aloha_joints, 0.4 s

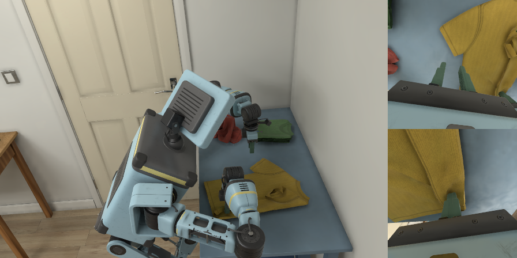R joints 116 27 -87 127 -85 93 -89, 327 -72 27, -17 -1 -98, 17 -99 -2, 0. L joints 138 49 -94 113 103 -92 63, 472 222 126, -1 -1 -100, 0 -100 1, 32. Torso joints 318. Base. Camera 313 -1046 1157, -7 82 -57, 99 1 -11
[2.414, 0.863, -1.647, 1.971, 1.792, -1.614, 1.104, 0.29, 2.016, 0.472, -1.511, 2.222, -1.487, 1.622, -1.558, 0.00, 0.318, 0.000, 0.000, 0.000]

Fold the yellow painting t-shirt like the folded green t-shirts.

[2.416, 0.863, -1.646, 1.971, 1.793, -1.615, 1.104, 0.29, 2.016, 0.407, -1.519, 2.262, -1.489, 1.609, -1.453, 0.00, 0.317, 0.000, 0.000, 0.000]
